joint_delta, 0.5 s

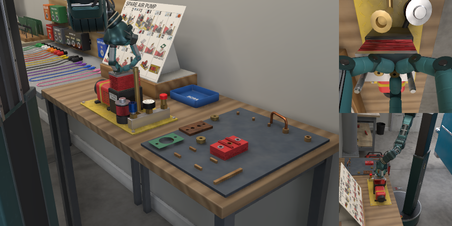R joints -100 42 58 -40 -98 -95, 59 522 142, 0 0 -100, -99 -15 0, 10, tips 0 -11 136, 8 4 136, -17 10 136. Torso joints 787. Base. Camera 253 -648 468, -3 93 -38, 100 2 -3

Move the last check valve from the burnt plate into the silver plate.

R500499496500503503490t500500499i498499499m502498499 B500500500
